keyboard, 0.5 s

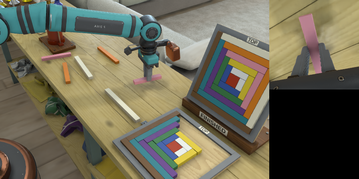R 49 667 990, 0 100 0, -36 0 93, 20. Base. Camera 719, -1 60 80, 100 1 0

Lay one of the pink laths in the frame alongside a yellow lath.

> d8 r39 s94 i2 q3 j1 x20
